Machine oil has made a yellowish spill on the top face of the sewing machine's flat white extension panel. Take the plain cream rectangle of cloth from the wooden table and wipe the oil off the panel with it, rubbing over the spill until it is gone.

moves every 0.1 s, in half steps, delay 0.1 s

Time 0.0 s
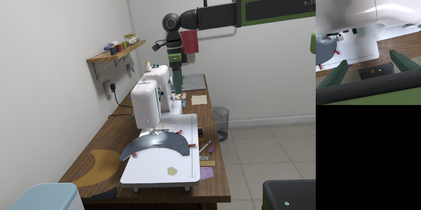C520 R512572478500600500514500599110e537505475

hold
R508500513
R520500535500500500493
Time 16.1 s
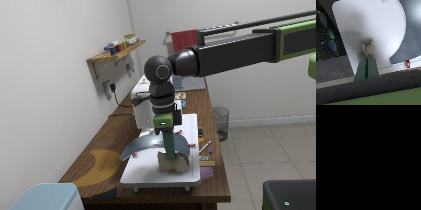C520 R495599391500600500514500599003e519532400

R500544500e500544500
hold
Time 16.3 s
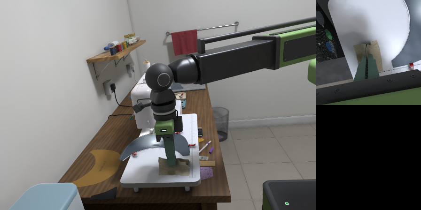C520 R495604391500600500514500599003e519537400

hold
hold
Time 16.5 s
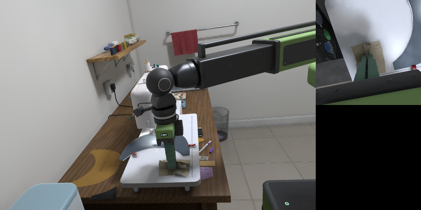C520 R495605391500600500514500599003e519538400

hold
R500502500
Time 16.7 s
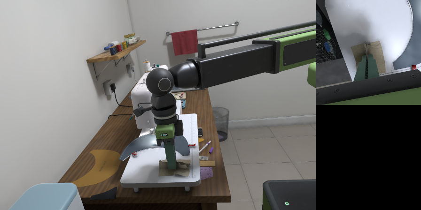C520 R495605391500600500514500599003e519538400

R500506500
R500510500
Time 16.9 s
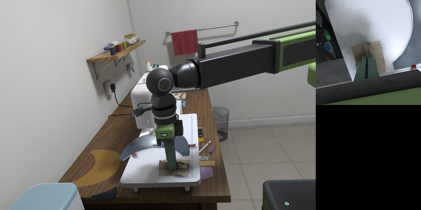C520 R495605391500600500514500599003e519538400

R500510500
hold
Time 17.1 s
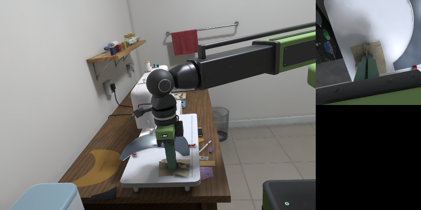C520 R495606391500600500514500599003e519539400

hold
R498502500
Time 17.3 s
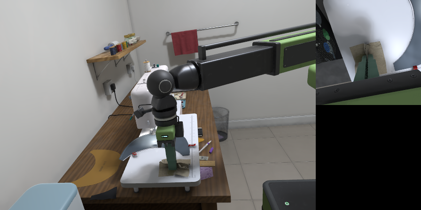C520 R495606391500600500514500599003e519539400

hold
hold
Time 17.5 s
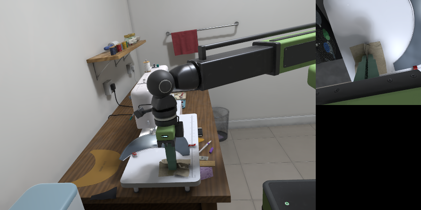C520 R495606391500600500514500599003e519539400

R482502499
R465502495
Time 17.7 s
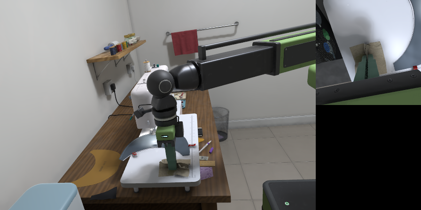C520 R495606391500600500514500599003e518539400

R457502487
R466502475
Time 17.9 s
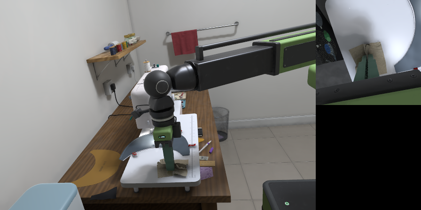C520 R492606391500600500514500599003e515540399

R480502467
R494502461
